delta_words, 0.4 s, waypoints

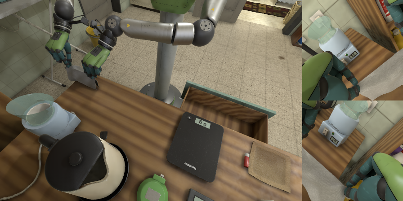R -372 444 486, -2 97 -24, -26 -24 -94, 0, tips 15 37 125, 17 50 125, 6 45 63, -10 43 56, -22 42 50. L -239 447 420, -18 97 -17, 58 24 78, 0, tips 16 -40 123, 16 -55 124, 7 -45 63, -10 -43 56, -22 -42 51. Camera 1388, 2 83 55, 100 -2 0

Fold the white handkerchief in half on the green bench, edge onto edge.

R right 12 down 23 away 21 tipnear 19 tipleft 5t501516495i502487495m500500500r500500499l500500500 L right 12 down 26 away 20 tipnear 16 tipleft 11t500494498i501506498m500500500r500501500l500500500
